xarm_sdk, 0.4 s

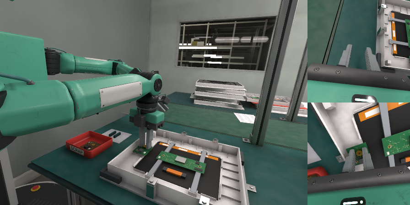R 647 8 34, 0 0 -100, 90 -43 0, 17. L 684 221 99, 74 -20 -64, -27 -96 0, 32. Base. Camera 745 -466 308, -15 96 -25, 98 17 5
right.set_servo_cartesian([646.7, 8.0, 34.4, -180.0, -0.2, 64.7])
right.set_gripper_position(133)
left.set_servo_cartesian([683.7, 221.1, 98.8, -180.0, -50.0, -15.4])
left.set_gripper_position(248)
base.move(0.0, 0.0, 0.0)

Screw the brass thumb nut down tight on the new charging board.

right.set_servo_cartesian([650.4, 7.1, 34.9, -179.8, -0.1, 64.9])
right.set_gripper_position(130)
left.set_servo_cartesian([683.3, 220.9, 99.8, -180.0, -50.0, -15.4])
